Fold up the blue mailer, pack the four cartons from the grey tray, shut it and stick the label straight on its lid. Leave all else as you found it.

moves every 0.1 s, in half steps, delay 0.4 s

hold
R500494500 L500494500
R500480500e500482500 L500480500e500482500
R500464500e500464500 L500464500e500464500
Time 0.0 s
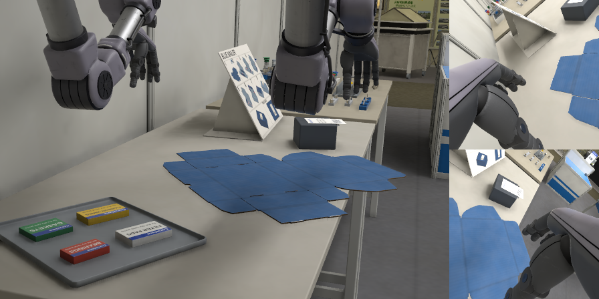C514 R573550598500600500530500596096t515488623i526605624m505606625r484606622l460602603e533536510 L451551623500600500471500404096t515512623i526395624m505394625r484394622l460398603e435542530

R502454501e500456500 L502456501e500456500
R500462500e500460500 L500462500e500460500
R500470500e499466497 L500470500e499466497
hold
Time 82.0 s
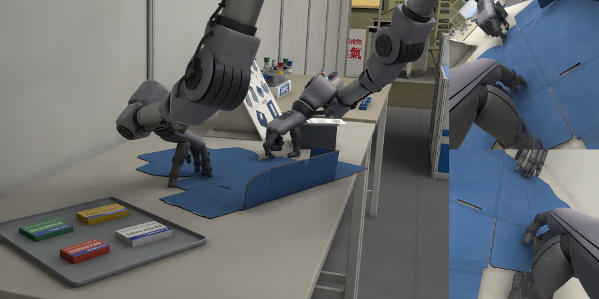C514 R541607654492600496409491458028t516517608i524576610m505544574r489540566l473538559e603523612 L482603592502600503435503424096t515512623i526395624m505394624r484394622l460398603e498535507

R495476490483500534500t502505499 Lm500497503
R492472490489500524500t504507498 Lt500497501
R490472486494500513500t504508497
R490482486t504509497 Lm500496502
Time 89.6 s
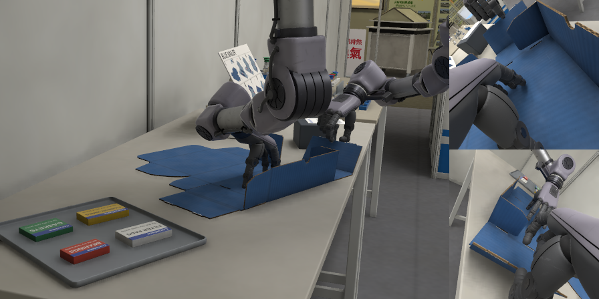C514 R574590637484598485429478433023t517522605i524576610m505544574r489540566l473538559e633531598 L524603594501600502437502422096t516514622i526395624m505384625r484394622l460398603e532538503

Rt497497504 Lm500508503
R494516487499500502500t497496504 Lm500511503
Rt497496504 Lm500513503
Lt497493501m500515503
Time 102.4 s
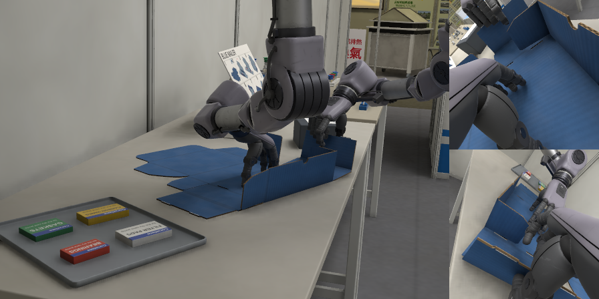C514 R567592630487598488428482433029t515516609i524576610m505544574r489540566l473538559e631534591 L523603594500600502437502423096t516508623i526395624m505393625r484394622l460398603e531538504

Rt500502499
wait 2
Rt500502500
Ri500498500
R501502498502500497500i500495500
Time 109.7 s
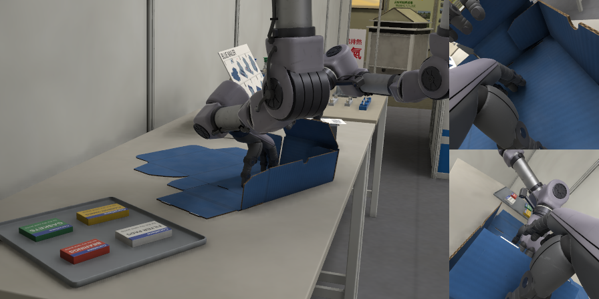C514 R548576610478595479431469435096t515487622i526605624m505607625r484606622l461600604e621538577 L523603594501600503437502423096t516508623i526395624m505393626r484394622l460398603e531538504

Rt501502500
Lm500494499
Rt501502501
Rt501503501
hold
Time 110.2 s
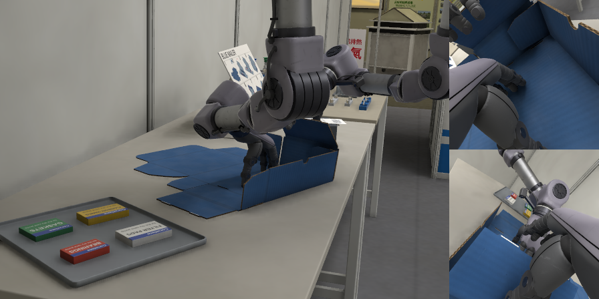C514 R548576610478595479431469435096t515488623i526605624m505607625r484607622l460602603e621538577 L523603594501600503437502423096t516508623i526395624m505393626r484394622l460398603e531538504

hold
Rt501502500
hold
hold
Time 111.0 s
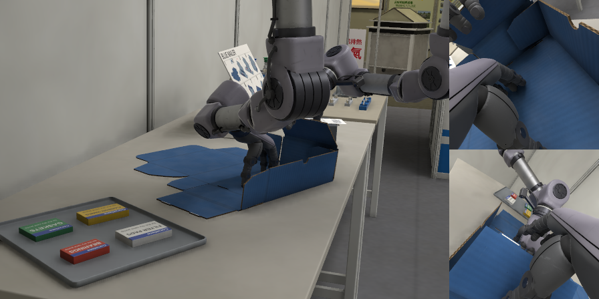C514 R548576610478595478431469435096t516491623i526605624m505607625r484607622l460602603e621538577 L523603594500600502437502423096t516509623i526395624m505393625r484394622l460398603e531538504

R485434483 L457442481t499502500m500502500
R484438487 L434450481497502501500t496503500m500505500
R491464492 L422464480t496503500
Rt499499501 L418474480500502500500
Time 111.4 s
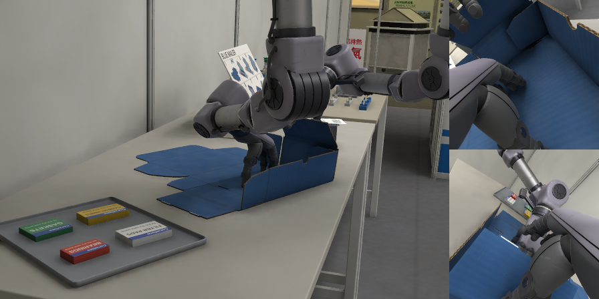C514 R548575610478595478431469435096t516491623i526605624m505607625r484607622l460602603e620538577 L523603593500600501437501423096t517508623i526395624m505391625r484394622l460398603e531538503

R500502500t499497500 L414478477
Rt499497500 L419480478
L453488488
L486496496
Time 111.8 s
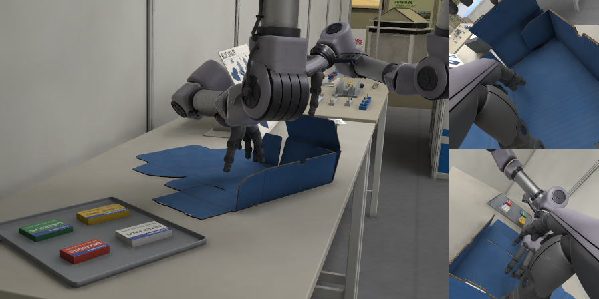C514 R545562607478595479431469435096t516491623i526605624m505607625r484607622l460602603e617538576 L513592589500600500436500423096t517511623i526395625m505392625r484394622l460398603e520538498

hold
hold
hold
hold
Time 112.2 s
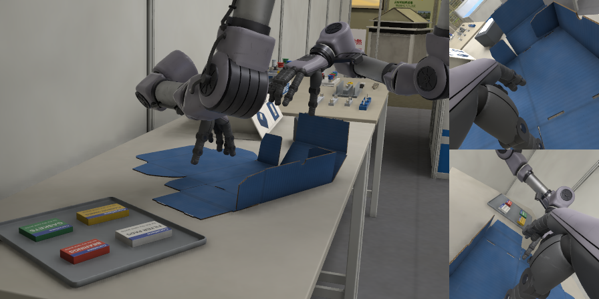C514 R544561606478595478431469435096t515488623i526605624m505607625r484607622l460602603e617538576 L495587584500600500435500424096t515512623i526395625m505393625r484394622l460398603e504535494

R499500502
R498500503
hold
hold
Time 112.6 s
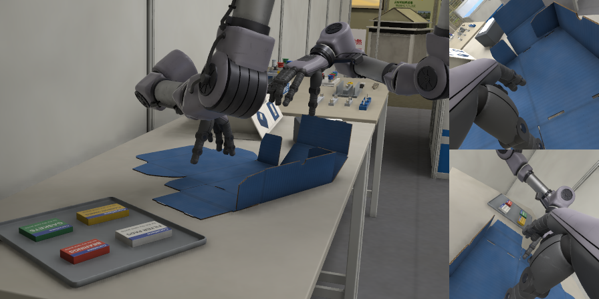C514 R545561606478595478431469435096t515488623i526605624m505607625r484607622l460602603e617538576 L495587584500600500435500424096t515512623i526395625m505393625r484394622l460398603e504535494

hold
Lm500502501
Lm500515500r501508501l500501501
Lm500547486r503538496l504519506
Lm500556465r505563470l511551498
Lm500544453r504555450l513562471
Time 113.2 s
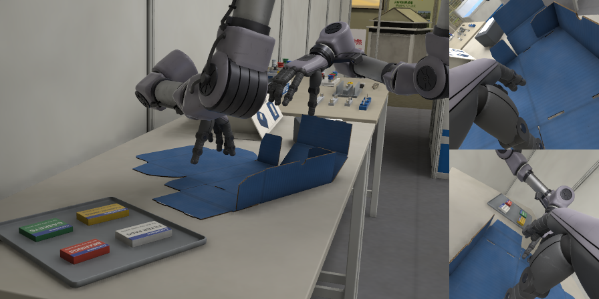C514 R544561607478595478431469435096t515488623i526605624m505607625r484607622l460602603e617538576 L495587584500600500435500424096t515512623i526395625m505393625r484394622l460398603e504535494

Lm500519463r502529453l508543452
Lr500505472l503516461
Lm500502494
Lm500501498r500499495l500500495
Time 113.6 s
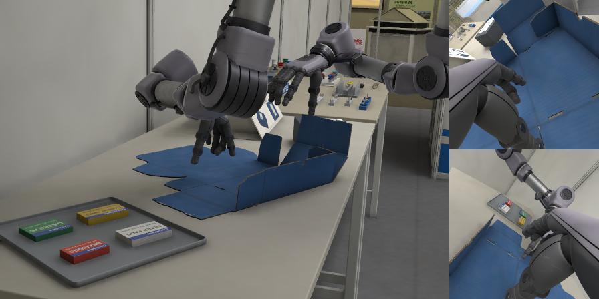C514 R544561607478595478431469435096t515488623i526605624m505607625r484607622l460602603e617538576 L495587584500600500435500424081t515512623i526395625m505437612r487432617l465420609e504535494

R494510498506502494500t500503501i500497501m500496500r500496500l501498501 L484510502501496498500t499497501i499506501r500500498l500499497
R483528493515504484500t500506501i499493501m500493500r501493500l501495503 L455526506504490498500t500494501i499510501l500499497
R473542487521504475500t500510501i499490501m500490500r501490500l502493504 L435534508505484496500t500491501i499512501
R469550485525506473500t500505501i500498500m500499500r500495500l501496502 L431536507505482496500t500489501i499511499
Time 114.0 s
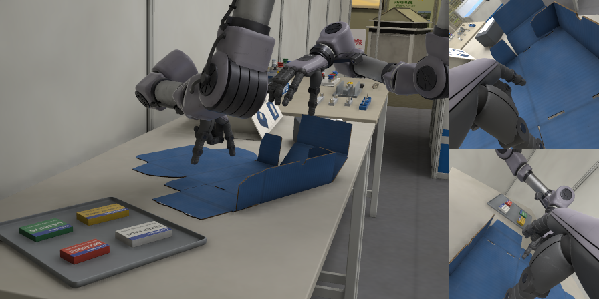C514 R544561607478595478431469435096t515488623i526605624m505607625r484607622l460602603e617538576 L495587584500600500435500424071t515512623i526395625m505456576r489460569l473463564e504535494

R474566485523506477500t500516502i500494500m500496500r500495500l501496502 L431540510507482497500t500489499i499510494
R482586488514504485500t500501500i500505499m500498500r500499500l500501500 L432540508507482497500t500489493i499511489
R488600490507500493500t500501499i500500499m500495500r500497500l500499500 L448530507507484497500t500489489i499510486
R491604492t500496499i500502499m500499500 L478514505t500490486i500504493
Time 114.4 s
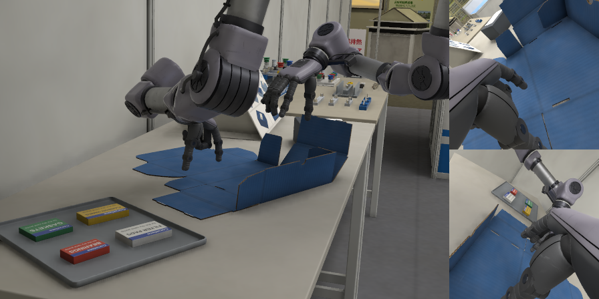C514 R542567606488599488427483434090t515494624i525598627m505600625r484600622l461598605e612538572 L487592585502600502441503419060t515506624i525405626m505457575r489460566l473462560e500534495

R495598492t500515501i499491501m500495500 Lt500494491i500503494
R499582497t500499500i500499500m500499500 Lt500497494i500502498
R500560500t500499500 Lt500499501i500502499
R500544500t500492499i500502499 Lt500492499i499508498m500500497r500500498l500500498
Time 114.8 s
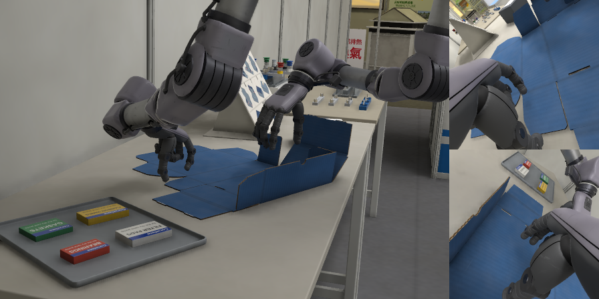C514 R537585604500600500424500435081t515501625i525598626m505596625r485596622l462594607e606538564 L473599587505600507452509413038t515491619i524420615m505457574r489460566l473462559e494533498

R504536501t498495499 Lt500499500i500499500m500500499r500500499l500500501
Lt500493496i499506497m500500499r500500499l500500499
Rt496497499i500499500 Lt500502498i500497500m500500502r500500501l500500501
Rt495496499m500503502 Lt500502499
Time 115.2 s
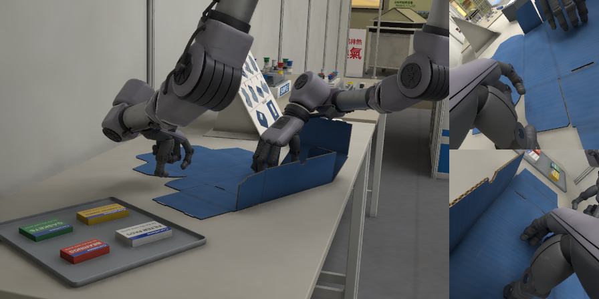C514 R536602603500600500424500435075t517504625i525594626m505594625r485594622l463590609e605537566 L473600587504600508453509412030t516485610i524423610m505457574r489460566l473462559e494533498

Rm500504502
Rt494496499
Rm500505503
Rt493495500
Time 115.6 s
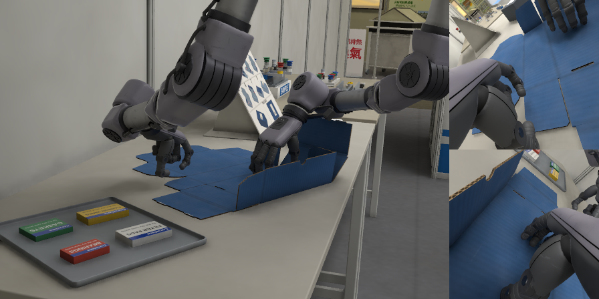C514 R536603603500600500424500435077t518501624i525595625m505592624r485594622l463590609e605537566 L473600587504600508453509412022t516479608i523428608m505457573r489460565l473462559e494533498

Ri500498501m500506503
Rt492495500
Ri500499500m500507502
Rt491494499i500500499
Rm500508502
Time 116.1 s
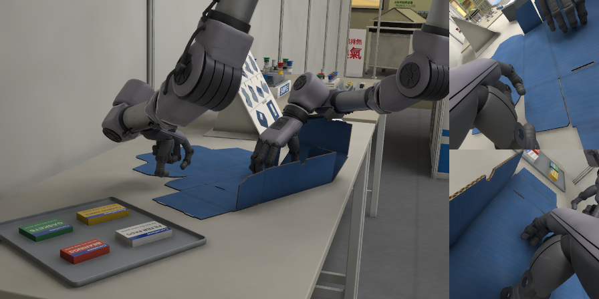C514 R536603602500600500424500435078t518501624i525595625m505592624r485594622l463590609e605537566 L473600587504600508453509412027t515483608i524424609m505457575r489460566l473462559e494533498

Rt490493499m500509503 L497510498500502500500
Rt490493498 L494530494500504500500
Rt490492497m500510502 L494536494500504500500
Rt496494498i500500501m500507502 L498528496
R506534499t502503501i500497501m500500501 L505516503
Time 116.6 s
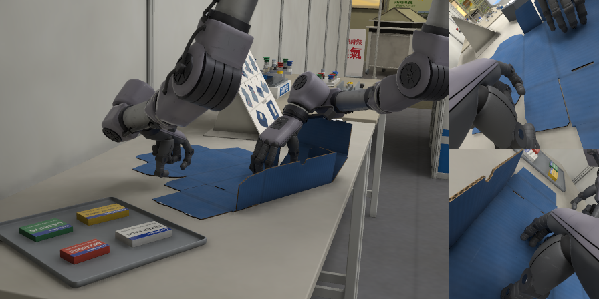C514 R536602602500600500424500435076t517501625i525593625m505592625r485594622l463590609e605537566 L473600587504600508453509412027t515483608i524424609m505457575r489460566l473462559e494533498

R504534498t503510502i500494501m500498501 L518506516
R504534498t504511502 L521500519508500495500
Rt503514502 L514492507520500487500
Rt503514502 L511486502529500481500
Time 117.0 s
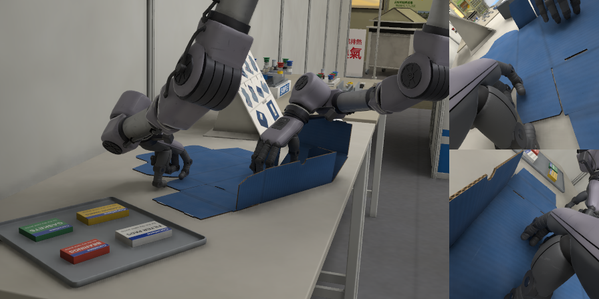C514 R536603603499600500424499435082t511496624i525594625m505594625r485594622l463590609e606538566 L472606586505600507451509413027t515483608i524424609m505457575r489460566l473462559e494533501

Rt502513502 L509480501532500480500t502496499
Rt502511502i500497501 L508472503527498484500t503495498
R508534495i500498501m500502501 L510470507517498489500t504494498
Rt502510502 L512476510
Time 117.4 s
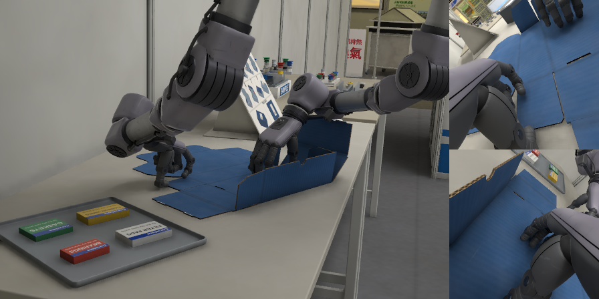C514 R535603602499600499425498434082t513493624i525592625m505590624r485594622l463591608e605537567 L474606588508599514451516414031t514486609i524424609m505457575r489460566l473462559e495534502

Rt502510502 L513488509504500498500t505493497
Lt505492497
Rt502511502
Rt502512502i500497500m500502501
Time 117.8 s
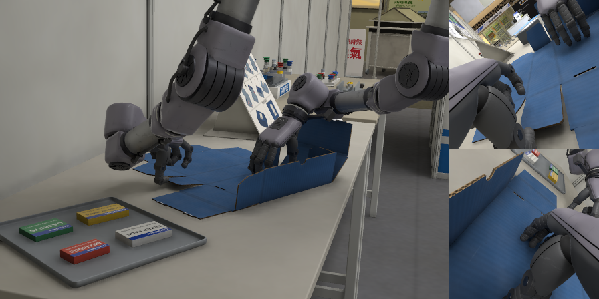C514 R535603602498600499425498434082t513493624i525591626m505590624r485594622l463591608e605537567 L474600589518593531453536419031t513487609i524424609m505457575r489460566l473462559e495533499

Lt503496500
Lt503497500
Rt502512502i500498501 L513496509498504499500
Rt502510502i500499501m500503501 L519484515494512501500t503497500
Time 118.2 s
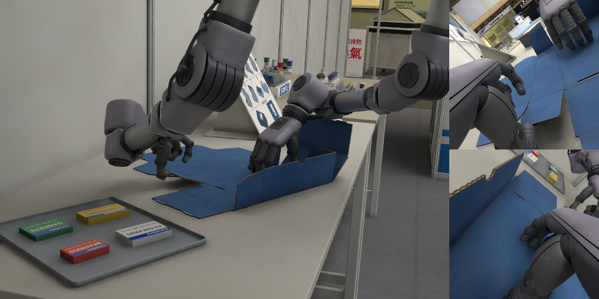C514 R535603603498600499425498434082t514493624i525591626m505589624r485594622l463591608e605537567 L474598589518593532453537420027t515482607i524424609m505457575r489460566l473462559e495533498

Rt502508501i500500501 L526476522492516505500t503496500
R509534497m500504501 L532474524492516505500
R511534498 L536478526492516505500t502495500
Rt501507502i500501500 L537486524492516505500t501495500
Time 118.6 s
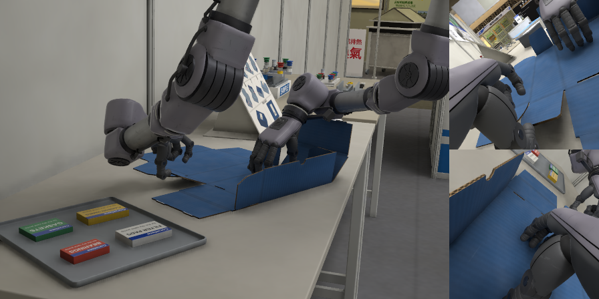C514 R535603603499600499425498434082t514493624i525591625m505589624r485594622l463591608e605537567 L474598589518593531453536420027t515483607i524424609m505457575r489460566l473462559e495533499

L538494525492516505500
R511534498t501505501i500501500 L542502527492516505500t500495501
Rt501507501i500499500 L541502529496512502500t499498501
Rt502510501i500496500m500500501 L539502532503506499500
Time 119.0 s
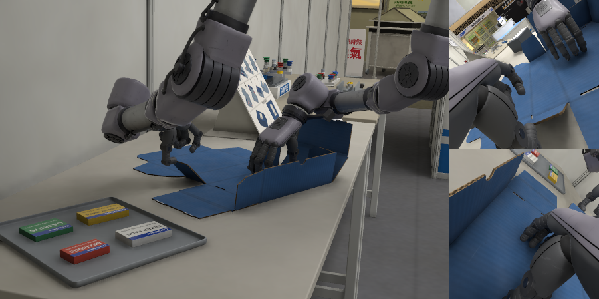C514 R535603603498600499425498434083t514493623i525591626m505590624r485594622l463591608e605537567 L478591593517596522441528424028t518484608i524424609m505457575r489460566l473462559e493533502

R511534498t502512502i500495501 L540508534505502496500t498501500
Rt502510502i500496501 L542512537506500494500
Rt502508502i500497501m500501502 L539518535t498501500
Rt501506501 L539526532502500497500t499501500
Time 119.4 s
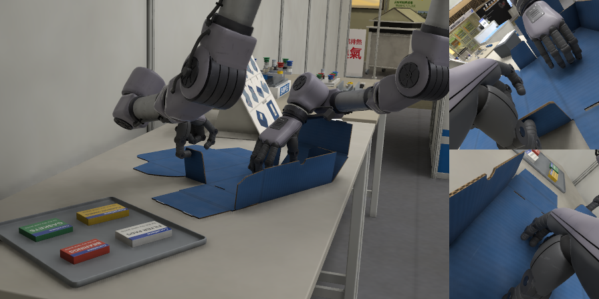C514 R535603603499600499425499434083t514495624i525593625m505592624r485594622l463592608e605537567 L486591599515598515432522430024t518480608i524424609m505457575r489460566l473462559e496535509

Rt501510501i500495501m500499501 L535538527t499501500
Rt502514501i500493501m500498501 L528550523t500501500
L519542515t500501500
Rt502513502 L508518503t500501500
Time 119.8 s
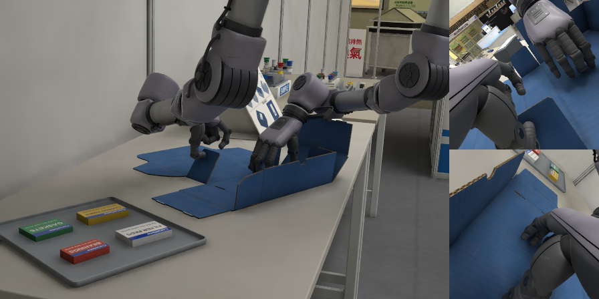C514 R535603603499600500425499434083t514496624i525594625m505592624r485594622l463592608e605537567 L495593607518597518432526431026t516481609i524424609m505457575r489460566l473462559e502536516

Rt502511502i500494501m500498501
Rt502509502i500495501m500499502 L499502497
hold
Rt502511502i500494501 Lt500500499
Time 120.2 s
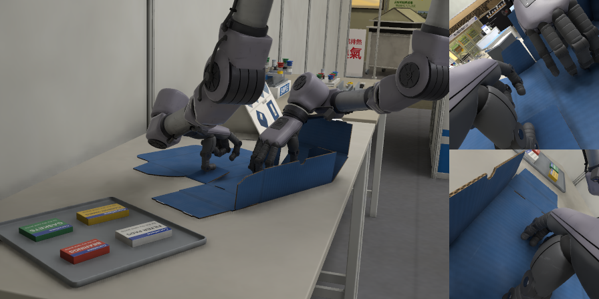C514 R536603603499600500425499434083t514496624i525594625m505593624r485594622l462592608e605537567 L501601612520596519432527432027t515482608i524424609m505457575r489460566l473462559e505535523

Rt502515502i499492501m500498501 L493488493t500495500i500503500
Rt502518502i499491501m500497501 L482464488t500494500i499505500
Rt502519502i499490501 L471452479
Rt502520502m500496501 L468458472i499505500
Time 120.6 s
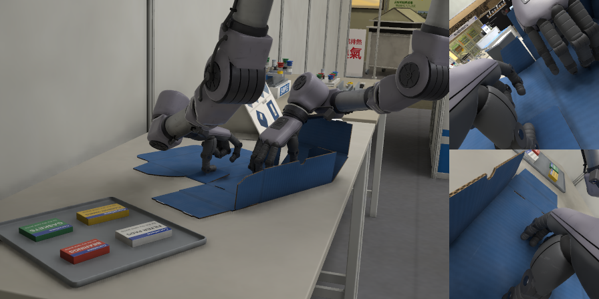C514 R535603603499600500425499434082t514496624i525594625m505592624r485594622l462592608e605537567 L501602613519596519432527431027t515483608i524424609m505457575r489460566l473462559e505535524

Ri499489501 L467474466497500501500t500498500i499505500
Rt502521501 L465484465495500504500
L461494468493502507500t500498500i499505500
L456510469487506513500t500498500i500505500
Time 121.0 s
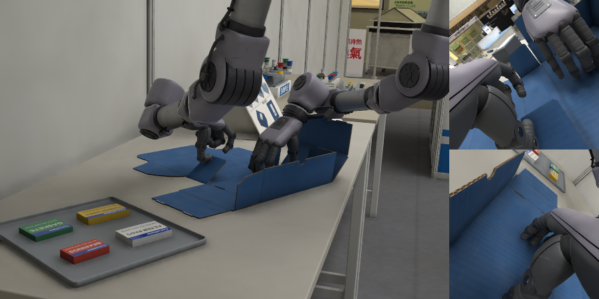C514 R536603603499600500425499434082t514496625i525594625m505593624r485594622l462592608e605537567 L496595610519596519432527431019t515477608i523429609m505457575r489460566l473462559e503536520

L462514475487506513500t500498500i500505500
L480508487493502507500t500497500i500505500
Rt502519502i499490501m500497501 Lt500497500i500505500
Rt502517502i499491501 Lt500496500i500505500
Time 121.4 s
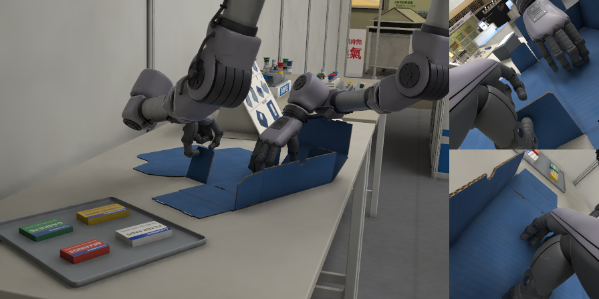C514 R536603603499600500425499434082t513496624i525594625m505593624r485594622l462592608e605537567 L490592603516597516431523431015t515475608i523434609m505457575r489460566l473462559e498535514

Lt500496500i500505500
Rt502516502 Lt500496500i500505500
Rt502517502 Lt500496500i500505500
Lt500496500i500505500
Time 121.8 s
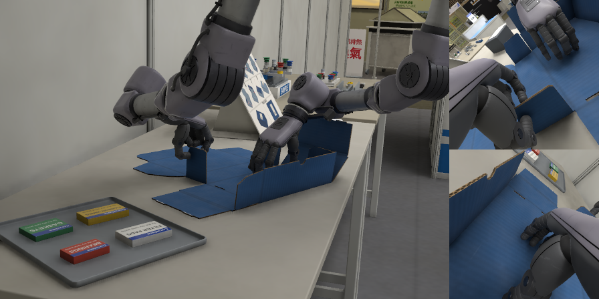C514 R536603603499600500425499434082t513496624i525594625m505593624r485594622l462592608e605537567 L484593600510599510429514431008t516472608i522441609m505457575r489460566l473462559e495534513

Rt502518502 Lt500496500i500504500
Lt500495500
Rt502519502i499490501m500496501 L503498495t500500499i500501500
L507494490502500504500t501492496i499508495m500500498r500500499l500500499
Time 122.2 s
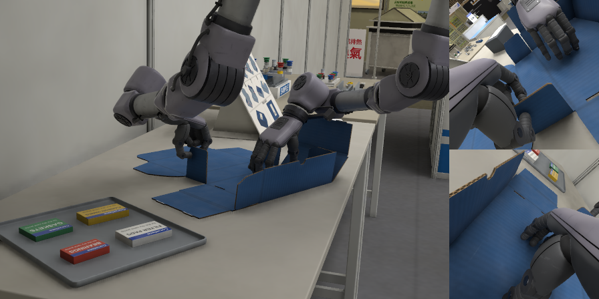C514 R536603603499600500425499434082t513496625i525594625m505593624r485594622l462592608e605537567 L484593600510599510429514431001t516467609i521447609m505457575r489460566l473462559e495534514

Rt502520501i499489501 L510490485506500506500t503483490i499516487m500500497r500500497l500500497
L516486479507500507500t504477486i499520482
Rt502521501 L522484474511502509500m500500497r500500497
L526484467512502510500t505476486i499520482m500500497r500500497l500500498
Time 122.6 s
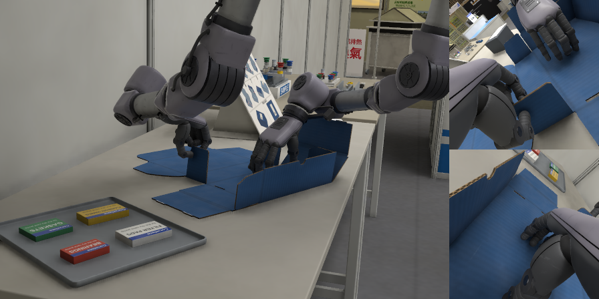C514 R536603603499600500425499434082t514496625i525594625m505593624r485594622l462592608e605537567 L484593600510599510428514432000t515465609i521449610m505457575r489460566l473462559e495534513

Rt502519502i499490501 L534488460514502512500m500500497l500500498
Rt502517502i499491501m500497501 L536492456514502512500i499521481m500500497r500500497l500500498
Rt502516502 L537500455514502512500m500500497r500499497l500500498
Ri499492501 L540508454514502512500
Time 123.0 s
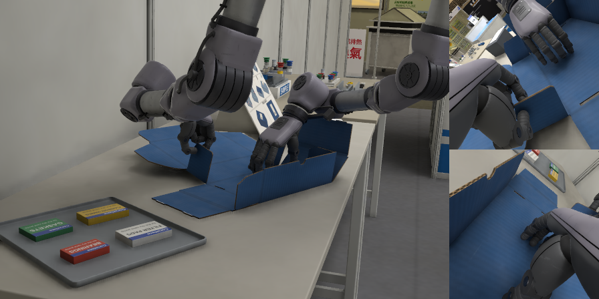C514 R536603603499600500425499434082t514496624i525594625m505593624r485594622l462592608e605537567 L487590596502599517427513432000t514464608i521450610m505457571r489460563l473462557e499535505

L540516454513502513500t506478488i498522479m500500497r500499497l500499498
L536522456513502513500
L534528460511502512500
L526530467511502509500t507479489i499523478m500499498r500499499l500499499
